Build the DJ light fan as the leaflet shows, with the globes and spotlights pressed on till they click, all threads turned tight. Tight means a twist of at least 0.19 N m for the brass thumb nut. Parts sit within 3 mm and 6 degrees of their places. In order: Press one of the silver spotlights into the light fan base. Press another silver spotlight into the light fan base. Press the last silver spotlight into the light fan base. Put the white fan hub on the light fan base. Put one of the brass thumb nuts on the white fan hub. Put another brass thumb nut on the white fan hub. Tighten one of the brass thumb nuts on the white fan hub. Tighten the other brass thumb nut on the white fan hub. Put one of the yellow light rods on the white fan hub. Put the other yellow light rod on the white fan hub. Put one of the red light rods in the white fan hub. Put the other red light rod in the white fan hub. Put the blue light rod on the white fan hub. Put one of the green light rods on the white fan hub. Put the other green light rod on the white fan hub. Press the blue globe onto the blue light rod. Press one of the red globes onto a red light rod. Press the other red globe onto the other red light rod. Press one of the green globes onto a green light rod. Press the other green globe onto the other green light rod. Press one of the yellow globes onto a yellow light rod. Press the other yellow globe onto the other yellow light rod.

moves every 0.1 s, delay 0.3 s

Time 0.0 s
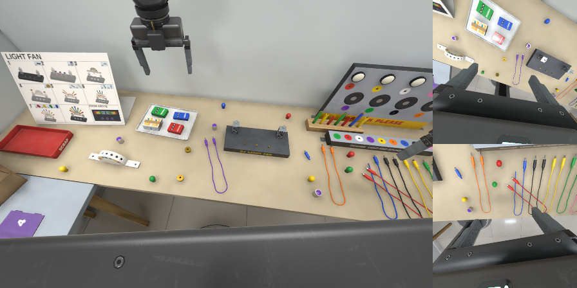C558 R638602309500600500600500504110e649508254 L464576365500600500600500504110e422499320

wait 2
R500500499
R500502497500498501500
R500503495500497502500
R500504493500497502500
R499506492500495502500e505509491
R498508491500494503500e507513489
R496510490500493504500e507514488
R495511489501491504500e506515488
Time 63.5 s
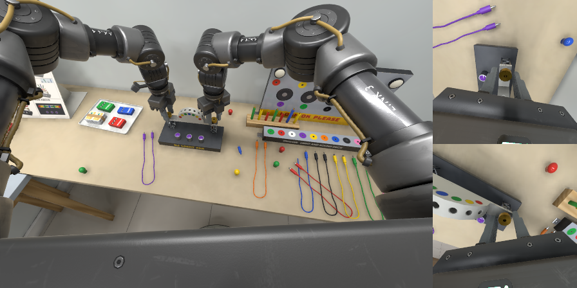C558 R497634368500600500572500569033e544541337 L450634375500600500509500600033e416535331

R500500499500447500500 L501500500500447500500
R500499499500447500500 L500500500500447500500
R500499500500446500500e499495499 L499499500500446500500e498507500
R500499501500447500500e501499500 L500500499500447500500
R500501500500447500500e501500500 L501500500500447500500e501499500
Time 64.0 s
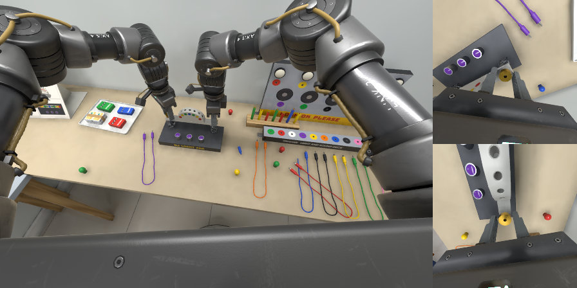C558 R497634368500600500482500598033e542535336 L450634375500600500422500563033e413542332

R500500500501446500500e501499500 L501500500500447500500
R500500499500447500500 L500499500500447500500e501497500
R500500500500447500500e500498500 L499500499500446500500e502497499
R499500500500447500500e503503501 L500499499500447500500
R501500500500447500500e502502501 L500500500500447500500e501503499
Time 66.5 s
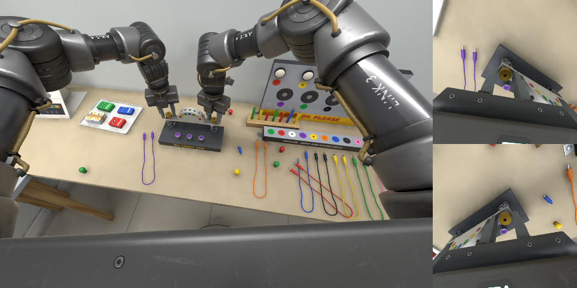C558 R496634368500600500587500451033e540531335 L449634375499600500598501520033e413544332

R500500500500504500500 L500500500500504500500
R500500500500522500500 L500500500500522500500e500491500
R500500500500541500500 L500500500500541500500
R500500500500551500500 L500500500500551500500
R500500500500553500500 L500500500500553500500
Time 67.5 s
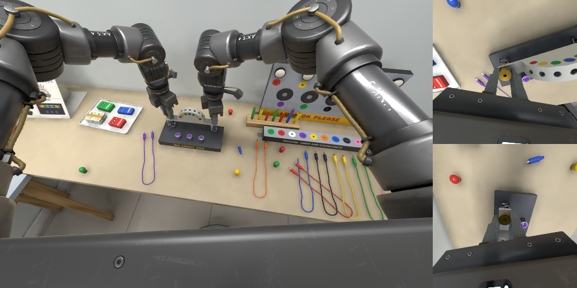C558 R497634368500600500498500400024e544540337 L449634375500600500563500423025e415537332

R500500500500553500500e503504502 L501500499499553500500
R500500500500553500500e500497500 L501500499499554500500e500500500
R500500500500553500500 L501500499500553500500
R500500500500553500500e501501500 L501500499499553500500e499501500
R500500500500553500500e500498500 L501500498499553500500e498502500
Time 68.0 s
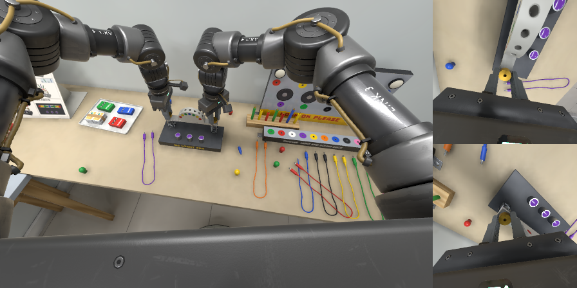C558 R497634368500600500416500446024e545543337 L449634375500600500471500404025e417535331

R500500500500553500500 L501500498500554500500e499501500
R500500500500550500500e500500500 L501500498499551500500e500501500
R500500500500538500500 L501500498499539500500
R500500500500525500500 L500500498500525500500
R500500500500519500500e499498500 L500500498500519500500e500500500
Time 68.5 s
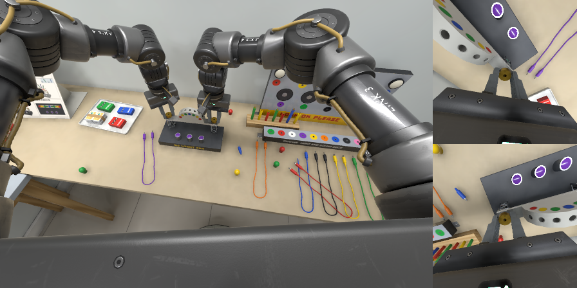C558 R497634368500600500407500538024e545544337 L449634375500600500405500470025e416535331

R500500500500518500500 L500500498499518500500e497504500
R500500500500517500500 L500500498499517500500
R500500500500520500500e500500500 L500500498499519500500
R500500500500532500500e499497500 L500500498499532500500e500500500
R500500500500545500500 L500500498499545500500e499502500
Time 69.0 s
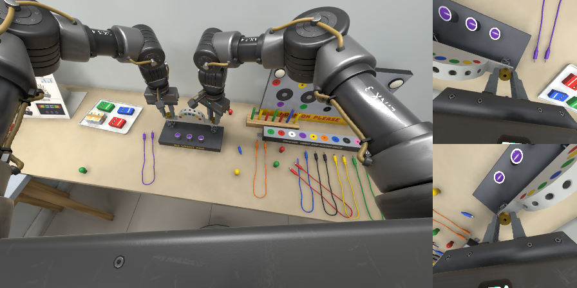C558 R497634368500600500429500570024e545544337 L450634375500600501400500509025e416535331

R500500500500551500500e500502499 L500500498499552500500
R500500500500550500500e498496500 L499500498500550501500e500501500
R500500500500539500500 L499500498500539501500
R500500500500526500500 L499500498499526500500
R500500500500519500500 L499500498499519500500e499502500
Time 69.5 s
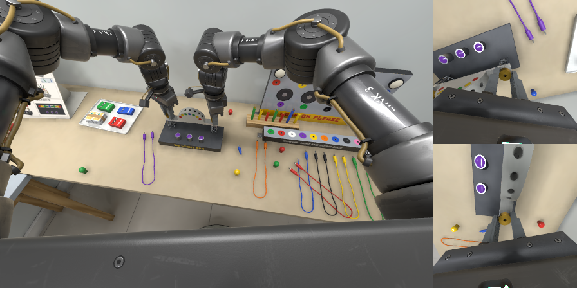C558 R496634368500600500498500600024e545543337 L450634375500600501435500576025e416535331

R500500500500517500500e499497500 L499500498500517500500
R500500500500517500500 L499500498499517500500e499502500
R500500500500520500500e500499500 L499500498499519501500
R500500500500532500500e500500500 L499500499500531501500e500501500
R500500500500544500500e500502500 L499500499499545500500
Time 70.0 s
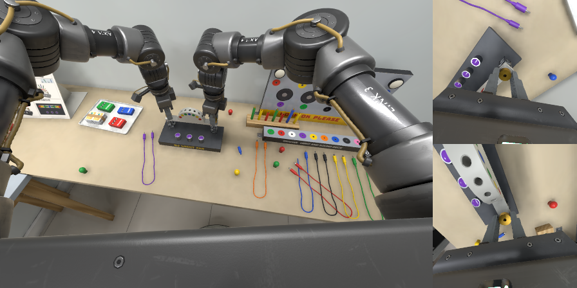C558 R497634368500600500537500593024e545544337 L450634375500600500470500595025e416535331

R500500500500551500500e500500500 L499500499499551500500e499500500
R500500500500549500510 L499500499500549500510
R500500499500531500509 L499500499500531500508
R500500499500512501500 L499500499500512501500
hold
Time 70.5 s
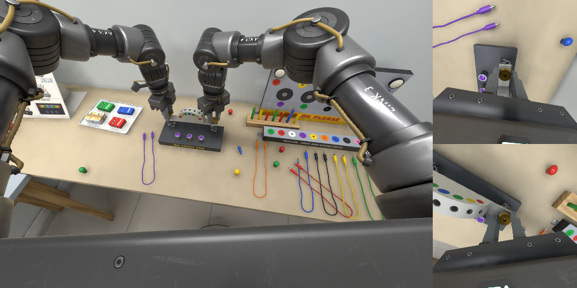C558 R497634368500600500591500542024e545544337 L450634375500600500545500589025e417534331

R500500500500496500500 L500500500500496500500
R499500500500478500500e497492499 L500500500500478500500
R499499500500458500500 L500500500500458500500
R500499500500448500500 L500500500500448500500
R500499500500447500500 L500499500500447500500
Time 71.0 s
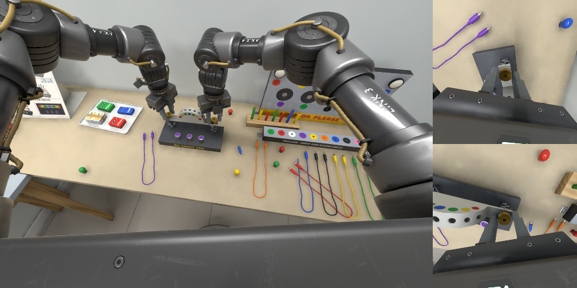C558 R496634368500600500590500544033e545544337 L449634375500600500543500590033e417534331

R500500500500447500500e493484497 L500500500500447500500
R500500500500447500500 L500500500500447500500
R500500499500446500500 L499500499500446500500
R500500499501446500500e497493499 L499499500500446500500e498506499
R501499500501447500500e499497500 L500500500500447500500e500503499
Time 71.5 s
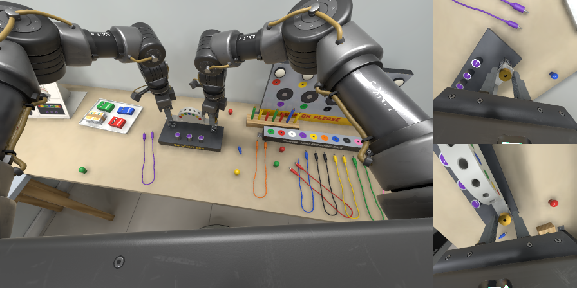C558 R496634368500600500515500599033e542536336 L450634375500600500450500587033e414541332

R501500500500447500500e500499500 L501500500500447501500e501498501
R501500500500447500500e500500500 L501500500500446501500e501499501
R500500500500446500500e500501500 L501499500501446500500e500498500
R500500500500446500500e500501500 L500500500500446500500e499499500
R500499500500447500500e499499500 L499499500500447500500e500499499
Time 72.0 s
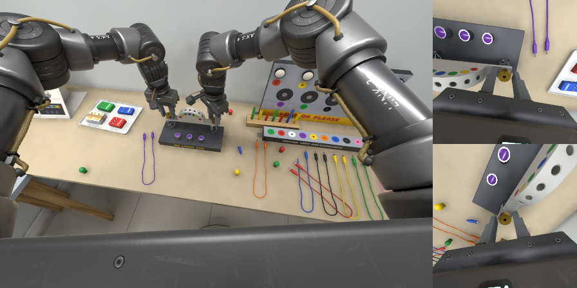C558 R497634368500600500426500568033e542535336 L449634375500600500400500506033e413543332

R500499500501447500500e499498500 L500499500500447500500e500500499
R500500499501447500500e500499500 L500500500500447500500e499502500
R500500499500446500500e500500500 L500500500500446500500e500500500
R500500500500446500500e500500500 L500500500500446500500e500500500
R500500500500446500500e500500500 L501499499500447500500e501499500
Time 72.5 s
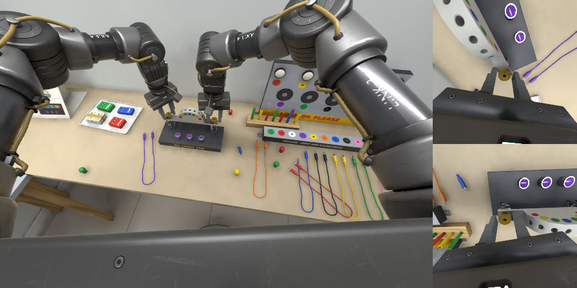C558 R497634368500600500403500476033e542534336 L449634375500600500439500420033e413543332

R500499500500446500500e500501500 L500500499500446500500e501499500
R500499500500447500500e500500500 L500499500500446500500e500500500
R500500500500447500500e500499500 L500500500500447500500e500501499
R500500500500446500500e500500500 L500500500500447500500e500501500
R500500499500446500500e501501500 L500500500500446500500e501499501
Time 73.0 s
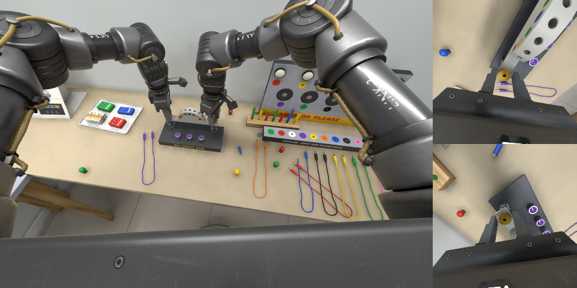C558 R497634368500600500467500406033e542534336 L449634375500600500534500406033e413542332

R500499500500446500500e500500500 L500499500500446500500e500500500
R500500500500446500500e499499500 L500499499500446500500e500500499
R500500500500447500500 L500500499500447500500
R500500499500450500500 L500500500500450500500
R500499500500469500500 L500500500500469500500
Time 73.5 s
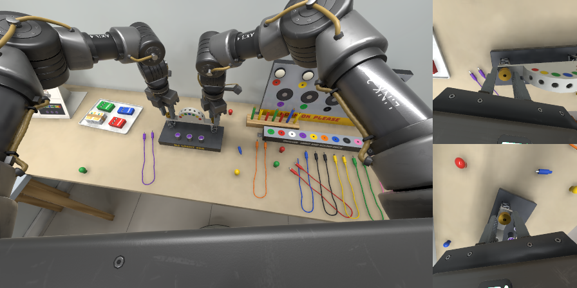C558 R497634368500600500560500420033e541534336 L449634375500600500597500476033e413542332

R500499500500488500500 L500500500500488500500
hold
hold
R500500500500501500467 L500500500500500500467
hold
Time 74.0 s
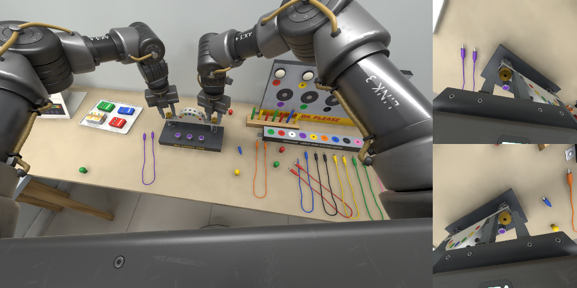C558 R497634368500600500590500457033e540531335 L450634375500600500597500523033e412546332

R500500500500500500500
hold
R500500500500504500500 L500500499500504500500
R500500500500522500500 L500500499500522500500e501492500
R500500500500541500500 L500500499500542500500
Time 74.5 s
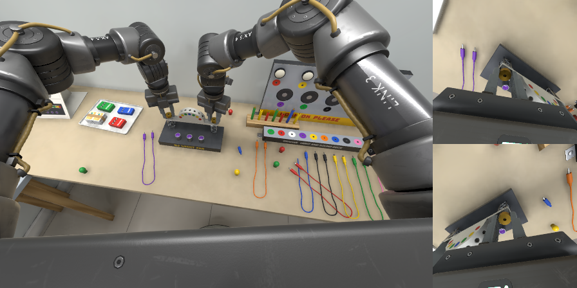C558 R497634368500600500590500457025e540531335 L450634375500600500597500524025e412546332

R500500500500552500500 L500500499500552500500
R500500500500553500500 L500500499500553500500
R500500500500554500500 L500500499500554500500e505486500
R500500500500553500500 L500500499500553500500
R500500500500553500500 L500500499500553500500
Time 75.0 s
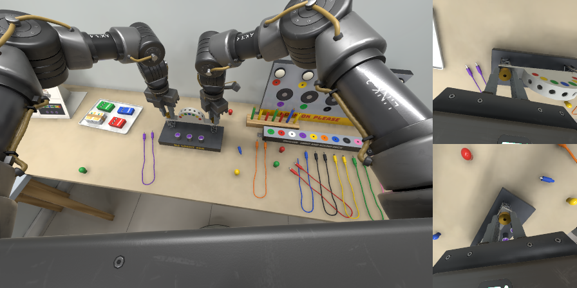C558 R496634368500600500541500409025e542536336 L449634375500600500589500455025e413541331

R500500500500554500500 L500500499500554500500
R500500500500553500500 L500500499500554500500
R500500499500553500500e503506501 L500500499500553501500e502497500
R500500499500554500500e502499501 L500500499500553501500
R500500499500553500500e502499500 L500500499500553500500e501501501
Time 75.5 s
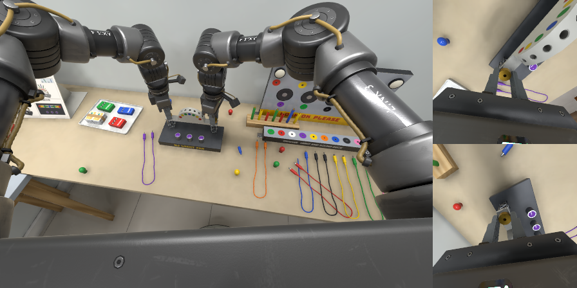C558 R496634368500600500447500415025e544543337 L449634375500600500512500401025e416535331

R500500499500553500500e501501500 L500500499500554500500e501502501
R500500499500554500500e501500500 L500500499500554500500e498501500
R500500499500554500500e501500500 L500500499500554500500e498502500
R500500499500553500500e500499500 L500500499500553500500
R500500499500554500500e500500500 L500500499500553500500e500500500
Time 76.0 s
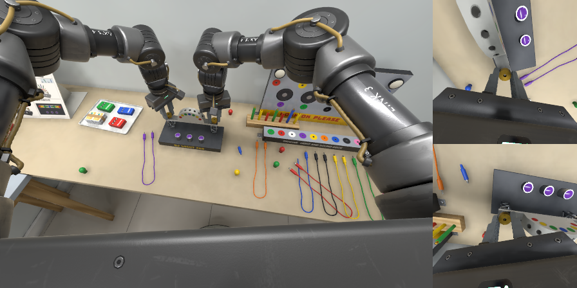C558 R497634368500600500400500497025e545543337 L449634375500600500424500435025e416535331

R500500499500553500500e501502500 L500500499500553500500e499502500
R500500499500554500500e501501500 L500500499500554500500e499502500
R500500499500554500500e500499500 L500500499500553500500e499501500
R500500499500553500500e500500500 L500500499500553501500e499501500
R500500499500553500500e500499500 L500500499500553501500
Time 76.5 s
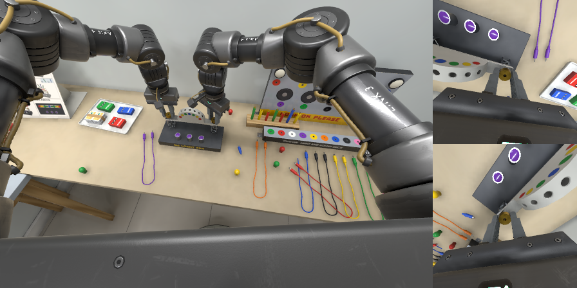C558 R497634368500600500442500582025e545543337 L450634375500600500404500527025e416534331

R500500500500554500500 L500500499500554500500e500500500
R500500500500554500500e500502500 L500500499500553500500e497504500
R500500500500554500500e501498501 L500500499500553500500
R500500500500554500500e500499500 L500500499500554500500e500500500
R500500500500553500500e501500501 L500500499500553500500
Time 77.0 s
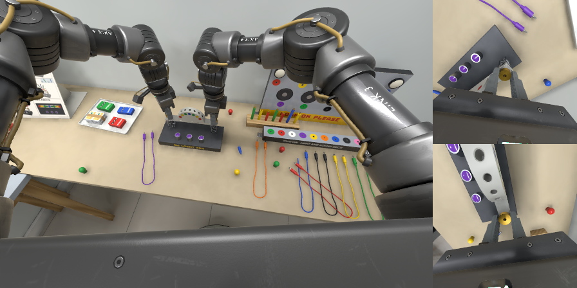C558 R497634368500600500536500593025e545544337 L450634375500600500468500595025e416535331

R500500500500550500510 L500500499500550500510
R500500500500532500508 L500500499500532500508
hold
hold
R499500500500496500500 L499500500500496500500
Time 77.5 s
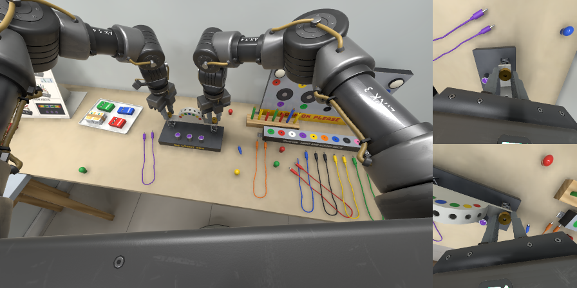C558 R497634368500600500594500534033e545545337 L450634375500600500551500586034e418532331

R499500500500478500500 L500500500500478500500
R500500500500458500500e497489499 L500500500500458500500
R501500499500448500500 L500500500500448500500
R500499499500447500500 L500500500500447500500
R500499500500447500500e496485498 L500500500500447500500
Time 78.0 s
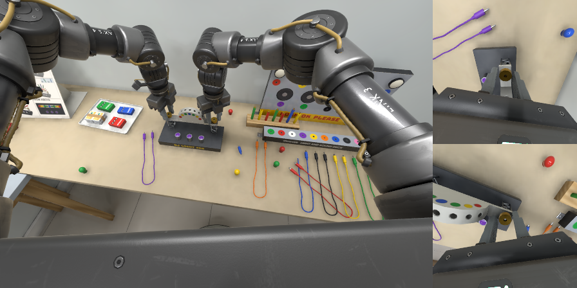C558 R496634368500600500580500560033e544543337 L450634375500600500524500597033e416534331

R500500500500447500500 L500500500500447501500
R500500500500447500500 L500500500500447501500
R500500500500447500500 L500500499500447500500
R500500500500446500500e499493499 L500500500500446500500e497505499
R500499500500447500500e501499500 L500500500500446500500
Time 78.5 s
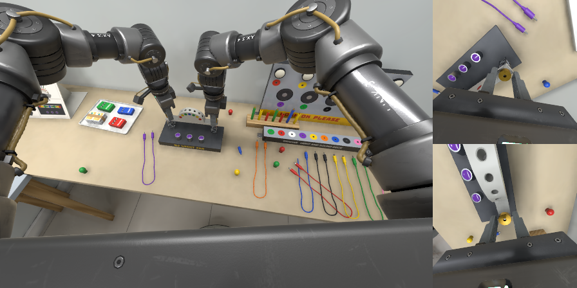C558 R497634368500600500495500600033e542536336 L450634375500600500433500574033e414541332

R500500499500447500500e502501501 L501499500500447500500e500500499
R500500500500446500500e501500500 L500500500500446500500e500498500
R500500500500446500500e500499500 L500500500500446500500e500500499
R500499500500447500500e501499500 L500500500500447500500e501499500
R500500500500446500500e501500500 L500499500500447501500e501499501
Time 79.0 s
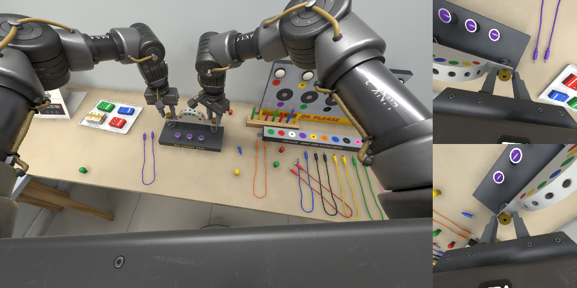C558 R496634368500600500414500551033e541535336 L449634375500600500401500484033e413543332

R500500500500446500500e501501500 L501499499500447501500e501499501
R500500500500446500500e501500500 L500500499500446500500e499501500
R500500500500447500500e501499500 L500500500500446500500e499500500
R500500499500447500500e501500500 L500500500500446500500e499500501
R500500499500446500500e501501500 L500500500500446500500e500500501
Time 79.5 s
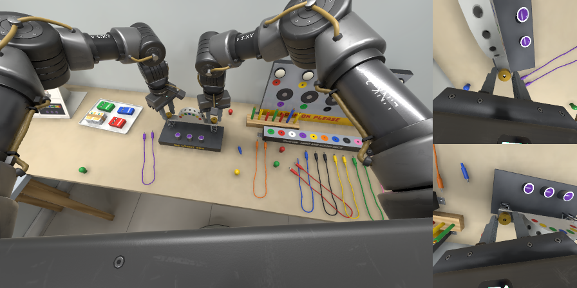C558 R496634368500600500410500456033e541535336 L450634375500600500458500409033e413543332

R500500500500446500500 L500500500500447500500e500498500
R500500500500446500500e500498500 L500500500500447500500e500500499
R500499500500447500500e502501501 L500499500500446500500e500500499
R501500500500447500500e502501501 L500500500500446500500e499502499
R500500500500446500500e500499500 L500500500500446500500e500502499
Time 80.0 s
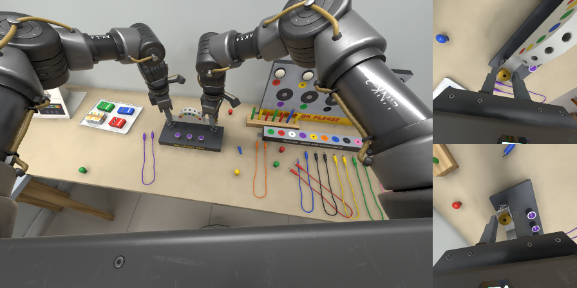C558 R497634368500600500496500400033e541534336 L450634375500600500561500420033e413543332

R500500500500446500500e499499500 L500500499500447500500e499499499
R499500500500447500500 L500500499500447500500e499500500
R500500499500450500500 L500499500500450500500
R500499499500469500500 L500500500500468500500
R500499500500488500500
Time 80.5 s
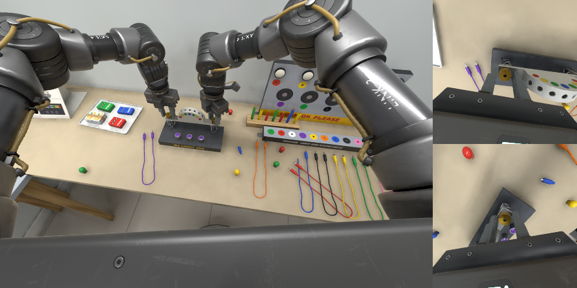C558 R496634368500600500575500434033e541533335 L449634375500600500600500497033e413543331

hold
hold
R500500500500500500467 L500499500500500500467
hold
hold
hold
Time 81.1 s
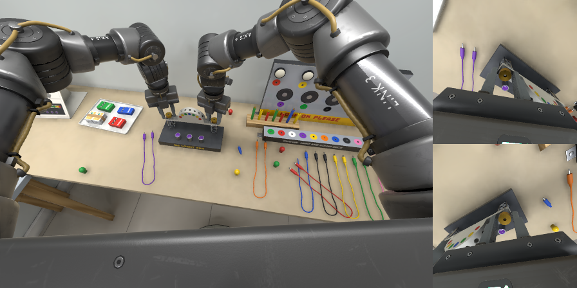C558 R496634368500600500591500458033e540531335 L449634375500600500597500525033e413545331

R500500500500504500500 L500500499500504500500
R500500500500522500500 L500500499500522500500
R500500500500542500500 L500500499500542500500e503488500
R500500500500552500500 L500500499500552500500
R500500500500553500500 L500500499500553500500
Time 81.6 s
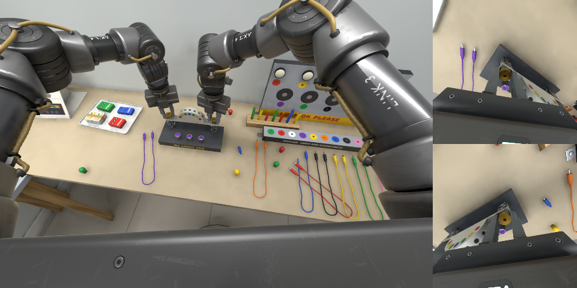C558 R496634368500600500588500453025e540532335 L450634375500600500598500520024e413544331

R500500500500553500500 L500500499500553500500
R500500500500554501500 L500500499500554500500e506487500
R500500500500553501500 L500500499500554500500
R500500500500554500500 L500500499500554500500
R500500500500553500500 L500500499500553500500e502497500
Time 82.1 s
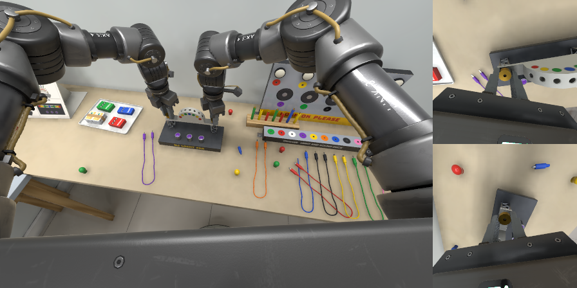C558 R496634368500600500514500401025e543539337 L449634375500600500574500433024e415537331

R500500499500554500500e503507501 L500500499500554500500e500500500
R500500499500554500500e501500500 L500500499500554500500e499501500
R500500499500553500500e500498500 L500500499500553500500e500500500
R500500499500553500500e501500500 L500500499500554500500e501502501
R500500499500554500500e501500500 L500500499500554500500e501502501
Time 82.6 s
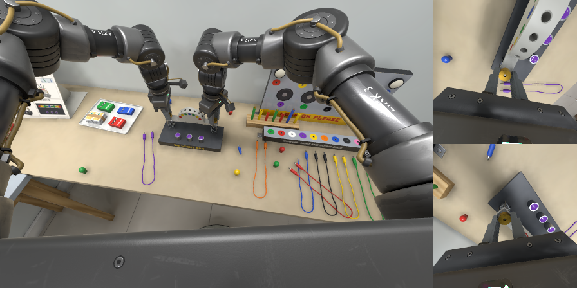C558 R496634368500600500425500434025e545543337 L449634375500600500484500401024e416535331

R500500499500554500500e501500501 L500500499500553500500
R500500499500554500500e501501500 L500500499500554500500e500500500
R500500499500553500500e500500500 L500500499500554500500e498504500
R500500499500553500500e501499501 L500500498500554500500
R500500499500553500500e501501500 L500500498500553500500e499500500
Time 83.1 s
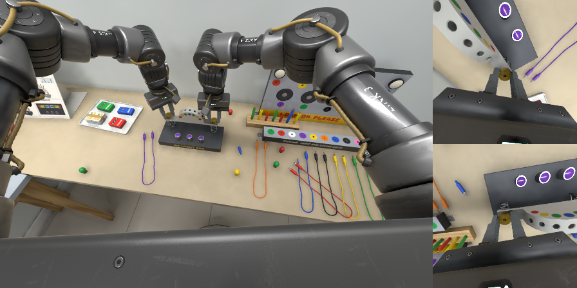C558 R497634368500600500403500526025e545544337 L449634375500600500409500459024e417535331

R500500499500554500500e500502500 L500500498500554500500
R500500499500554500500e501501500 L500500499500554500500e499501500
R500500499500554500500e500499500 L500500499500554500500e497504500
R500500500500554500500e501499501 L500500499500554500500
R500500500500553500500e501502500 L500501499500553500500e499500500
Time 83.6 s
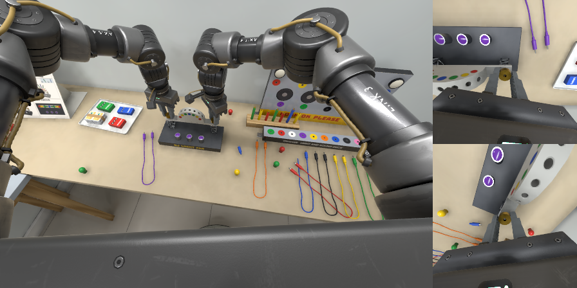C558 R497634368500600500468500595025e545544337 L450634375500600500416500554024e417534331

R500500500500554500500e500501500 L500501499500554500500e497503500
R500500500500554500500e500498500 L500501499500554500500e498502500
R500500500500554500500e501500500 L499501499500554500500e499500500
R500500500500550500510 L499501499500550500510
R500500500500532500508 L499501499500531500509
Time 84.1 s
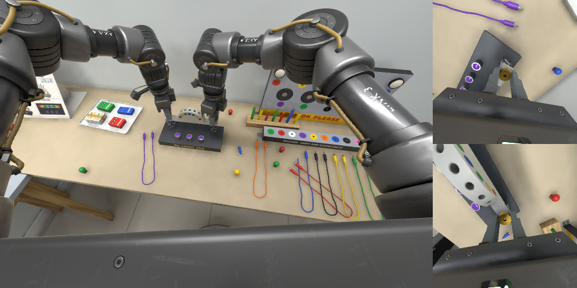C558 R497634368500600500561500579025e545544337 L450634375500600500498500600024e416535331

L500501499500512500500
hold
R499500500500496500500 L500499500500496500500
R499500500500479500500 L500499500500478500500
R500499500500461500500 L500499500500458500500
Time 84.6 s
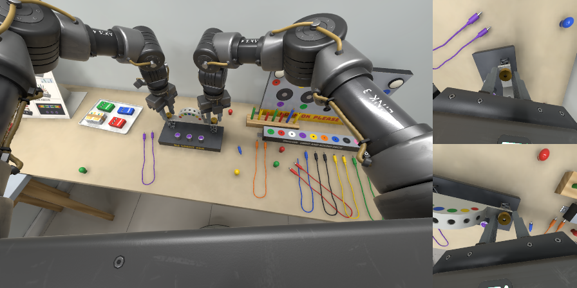C558 R497634368500600500595500533033e545546337 L450635375500600500554500584033e417534331

R501499500500452500500e498486499 L500500500500449500500
R500500499500449500500 L499500501500446500500
R500500499500449500500 L500500500500447500500
R500500499500449500500 L500499500500446501500
R500499500500449500500e496486498 L500500499500446501500
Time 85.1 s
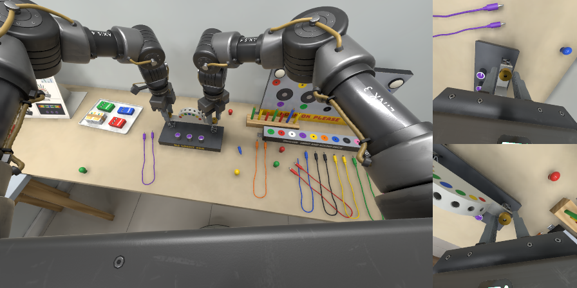C558 R497634368500600500562500578033e544541337 L450634375500600500496500600033e415538331

R500499500500450500500 L500500500500447500500e498506500
R500499500500450500500 L500500500500447500500e500504500
R500500499500450500500e500498499 L500500500500447500500e500500501
R500499500500449500500e503502501 L501500500500446500500
R501501500500449500500 L501499500500447500500e498500500
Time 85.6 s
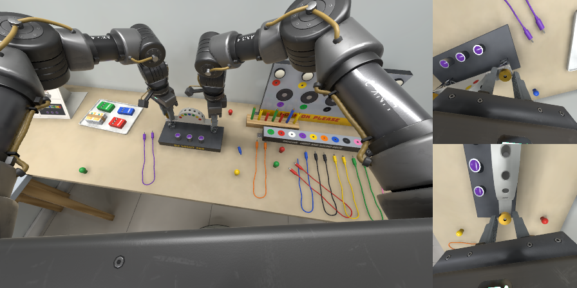C558 R497635368500600500474500597033e541535336 L449635375500600500415500552033e413543332

R500500501500449500500e500499500 L500500500500447500500e500499499
R500500500500449500500 L499500499500446501500e499499501
R500500499500450500500e501500500 L500499499500446501500e501498501
R500499499500449500500e503503501 L501500500500447500500e501499500
R500500500500449500500 L501500500500446500500e501499500
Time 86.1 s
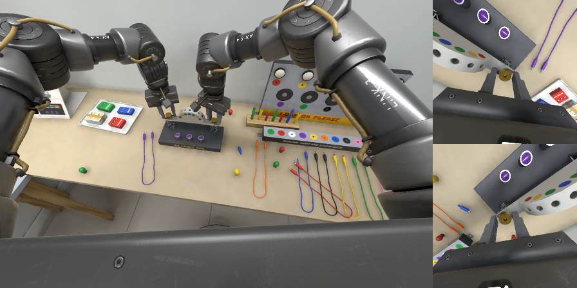C558 R496634368500600500407500536033e541534336 L449635375500600500409500458033e413543332

R500499501500449500500e501499500 L500499501500446500500
R500500500500449500500e502502501 L500499500500446500500e500501499
R500500499500450500500e502502501 L499500499500447500500e500498499
R500500500500449500500 L500500499500447500500e499498500
R500500500500449500500e500498500 L500500500500446500500e500499499
